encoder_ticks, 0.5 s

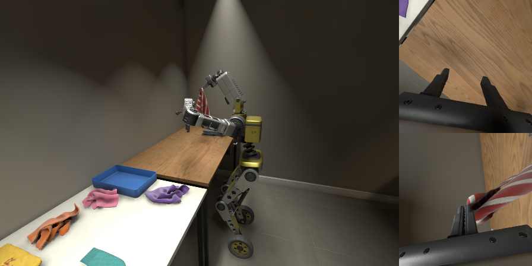R joints 143 62 -80 90 -91 98 -62, 429 -361 1377, 82 0 -57, -57 0 -82, 2. L joints 114 37 -90 104 -72 100 -81, 412 134 1082, 8 4 -100, 51 -86 0, 66. Torso joints 378. Base. Camera -79 1273 1430, 31 -90 -29, -95 -32 -3
3673,2753,1140,3073,1010,3165,1344,2,3349,2464,1026,3228,1226,3186,1123,66,378,0,0,2048

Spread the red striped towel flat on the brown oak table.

3671,2754,1141,3072,1014,3163,1340,2,3350,2465,1025,3229,1226,3187,1128,66,378,1,0,2038
